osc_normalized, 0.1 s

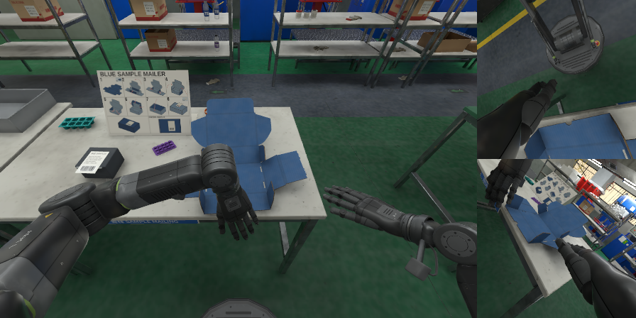R 324 -311 919, 20 14 -97, 78 57 24, 29, tips 56 104 75, 26 141 100, 4 153 102, -18 145 98, -39 121 88. L 384 30 930, 63 10 -77, 69 38 61, 30, tips 55 -104 74, 27 -143 97, 4 -153 102, -18 -145 98, -40 -123 85. Base. Head 0 46. Camera 74 -2 1446, 69 0 -72, 0 -100 0

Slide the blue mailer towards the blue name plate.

[0.000, 0.000, 0.000, 0.000, 0.000, 0.000, 0.41, -0.011, 0.000, -0.001, 0.000, 0.000, 0.000, 0.000, 0.000, 0.000, 0.000, 0.000, 0.000, 0.001, 0.015, -0.020, 0.011, 0.044, 0.022, -0.045, 0.023, 0.101, 0.38, 0.000, 0.000, 0.000, 0.000, 0.000, 0.000, 0.000, 0.000, 0.000, 0.000, 0.000, 0.000, 0.000, 0.000, 0.000, 0.000, 0.000, 0.000, 0.000, 0.000]
